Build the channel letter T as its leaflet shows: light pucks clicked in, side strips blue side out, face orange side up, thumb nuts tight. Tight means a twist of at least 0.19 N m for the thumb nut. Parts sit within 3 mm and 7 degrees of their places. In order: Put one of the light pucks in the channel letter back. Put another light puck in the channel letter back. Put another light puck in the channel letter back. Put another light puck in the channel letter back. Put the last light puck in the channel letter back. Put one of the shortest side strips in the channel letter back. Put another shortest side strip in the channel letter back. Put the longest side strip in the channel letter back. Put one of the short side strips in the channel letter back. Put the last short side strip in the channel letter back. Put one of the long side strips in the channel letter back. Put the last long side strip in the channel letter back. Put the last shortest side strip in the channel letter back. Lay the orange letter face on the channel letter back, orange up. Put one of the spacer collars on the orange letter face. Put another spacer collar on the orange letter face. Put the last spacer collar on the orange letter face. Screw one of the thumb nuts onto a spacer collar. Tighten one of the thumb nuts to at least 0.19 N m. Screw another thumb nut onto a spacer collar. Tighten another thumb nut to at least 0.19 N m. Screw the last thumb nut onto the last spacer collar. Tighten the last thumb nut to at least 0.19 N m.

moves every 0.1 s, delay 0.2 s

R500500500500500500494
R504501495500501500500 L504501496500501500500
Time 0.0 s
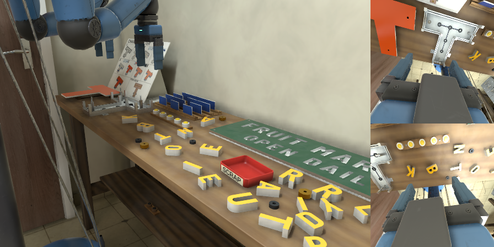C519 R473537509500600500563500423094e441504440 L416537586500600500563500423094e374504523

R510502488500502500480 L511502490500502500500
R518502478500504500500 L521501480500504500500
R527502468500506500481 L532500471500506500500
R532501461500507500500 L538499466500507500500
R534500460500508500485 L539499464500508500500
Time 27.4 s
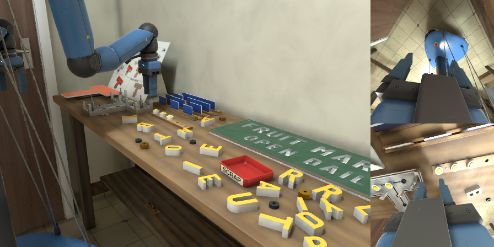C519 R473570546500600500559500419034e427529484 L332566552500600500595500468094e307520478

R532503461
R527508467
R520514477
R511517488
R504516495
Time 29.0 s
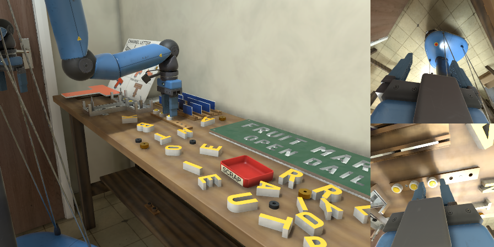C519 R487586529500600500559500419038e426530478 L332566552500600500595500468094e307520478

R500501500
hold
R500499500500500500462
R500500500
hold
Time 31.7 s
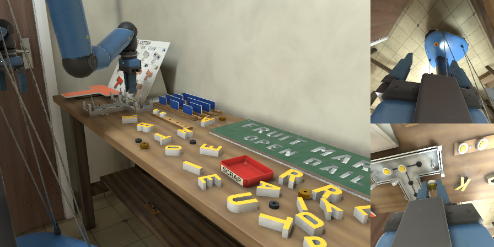C519 R442569564500600500559499419024e423529488 L332566552500600500595500468094e307520478

R470511524
R482523515
R492531506
R498529501
R500520500
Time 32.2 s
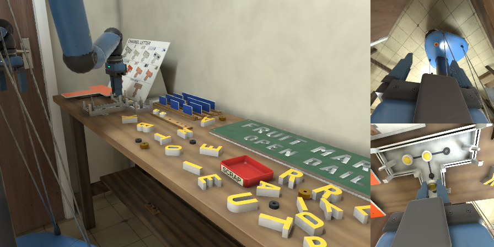C519 R429579574500600499559500419024e421527495 L332566552500600500595500468094e307520478

R501510500
hold
hold
hold
R500503500
R500506499
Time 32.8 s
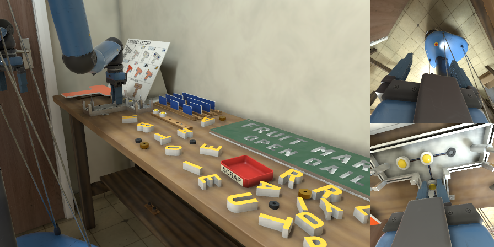C519 R429584574500600500559500419024e421527495 L332566552500600500595500468094e307520478

R500507500
R500506500
hold
hold
R500505500
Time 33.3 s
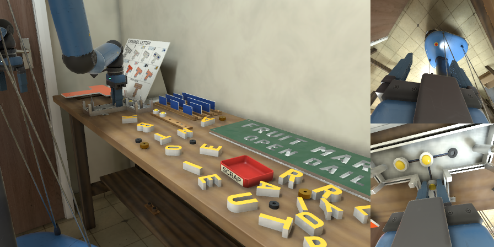C519 R429587574500600500559500419024e421527495 L332566552500600500595500468094e307520478

R500508500
R500512500
R500515500
hold
R500515499
hold
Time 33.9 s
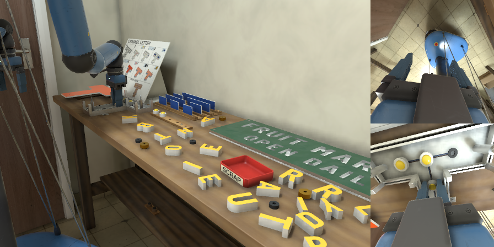C519 R429587574500600501559500419024e421527495 L332566551500600500595500468094e307520477

hold
R500511500
R500507500
R500504500
R500501500500500500510
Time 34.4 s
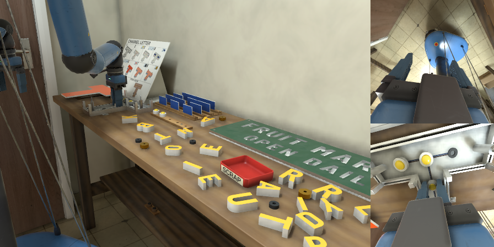C519 R429587574500600500559500419024e421527495 L332566552500600500595500468094e307520477

R500500500
hold
hold
hold
hold
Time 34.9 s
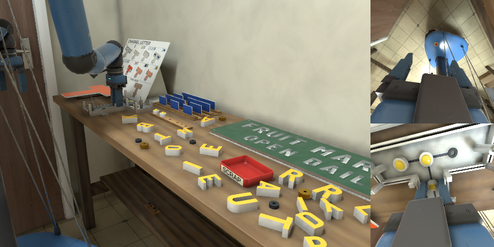C519 R429587574500600500559500419034e421527494 L332566552500600500595500468094e307520478

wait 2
R500492500
R500483500
R501471499
R504464497
R515470490
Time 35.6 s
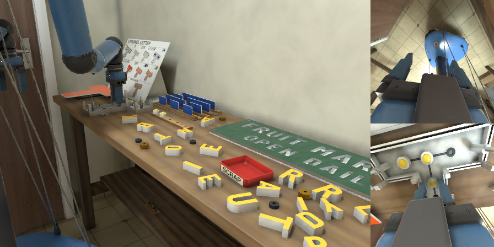C519 R429580574500600500559500419034e421527494 L332566552500600500595500468094e307520478

R526480482
R535491475499500500500
R541499470499500500503
R543501469
R543501469
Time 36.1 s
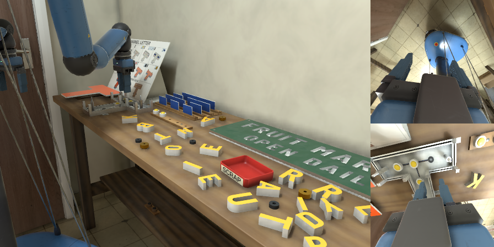C519 R446570562500600500559500419034e423529488 L332566552500600500595500468094e307520478

R543501470
R543501470
R543501470
R542503470
R536509475
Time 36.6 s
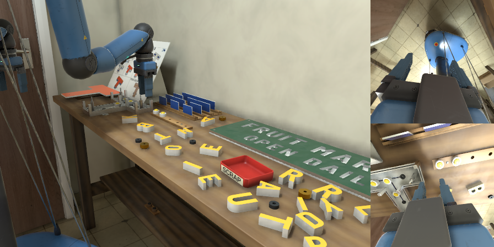C519 R468570547500600500559500419037e425529482 L332566552500600500595500468094e307520478

R527515481
R515517490
R505515496
R501509500
R500503500
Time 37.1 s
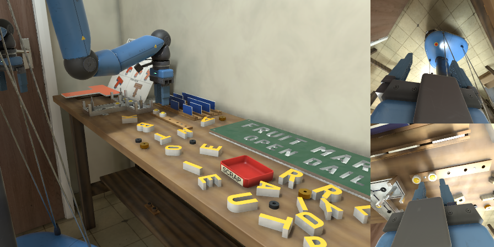C519 R480577539500600500559500419037e426529480 L332566552500600500595500468094e307520477

R500500500
hold
R500501500
R500505500
R500511500
R500515501
